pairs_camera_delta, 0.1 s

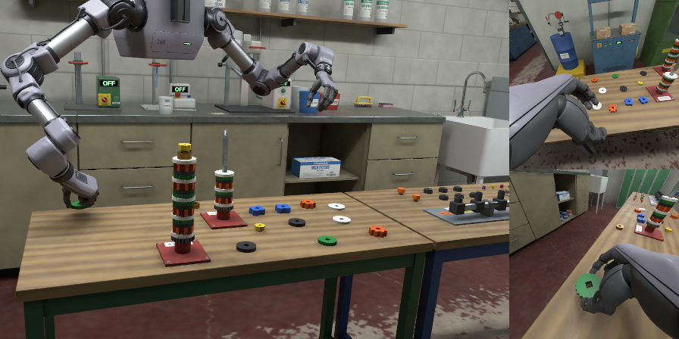R -511 100 1384, -30 76 58, 88 -1 47, 30, tips 15 15 124, 23 76 126, 5 43 73, -11 40 64, -27 38 58. L 218 -234 1715, -45 89 0, -55 -28 79, 45, tips 15 -17 124, 23 -77 125, 5 -77 125, -11 -40 66, -27 -38 59. Base. Camera 493, 6 -97 -24

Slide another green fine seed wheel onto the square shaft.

R: position x=+41 y=-26 z=-12 rotation rx=+0.0 ry=+2.5 rz=+0.4 grip=-15 thumb thumb_x=+1 thumb_y=+8 thumb_z=-1 index index_x=-1 index_y=-7 index_z=-1 middle middle_x=+0 middle_y=+0 middle_z=-3 ring ring_x=+0 ring_y=+0 ring_z=-3 little little_x=+0 little_y=+0 little_z=-1 | L: position x=+0 y=+0 z=+0 thumb thumb_x=+0 thumb_y=+0 thumb_z=+0 index index_x=+0 index_y=+0 index_z=+0 ring ring_x=+0 ring_y=+0 ring_z=+0 little little_x=+0 little_y=+0 little_z=+0 | base forward=+0 left=+0 turn_left=+0.0
